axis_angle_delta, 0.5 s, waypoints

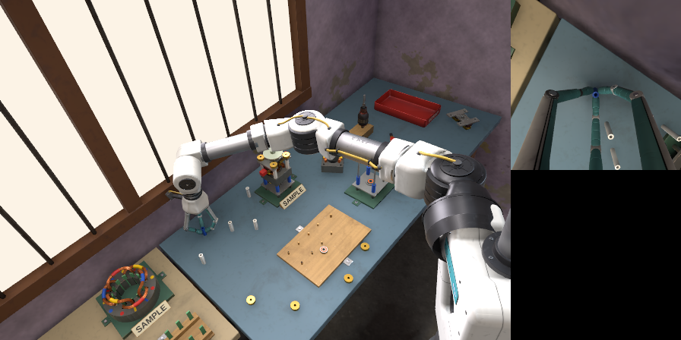R 733 -310 33, 13 -9 -99, -54 -84 0, 11, tips 0 -12 200, 10 5 200, -10 6 200. Base. Camera 254 385 1004, 25 -69 -68, -97 -20 -15

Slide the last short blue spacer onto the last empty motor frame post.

position: 0.0 0.0 0.1; gripper: 0.0; thumb: 0.0 0.6 -0.1; index: -0.6 -0.2 -0.1; middle: 0.5 -0.3 -0.1
